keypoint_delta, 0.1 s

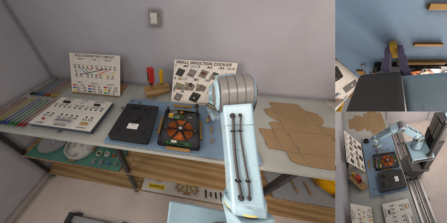R 258 564 565, 0 100 -1, 7 -1 -100, 13. Base. Camera 599, 0 67 74, 100 0 0

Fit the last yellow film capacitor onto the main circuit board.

R478469502501499488498500514
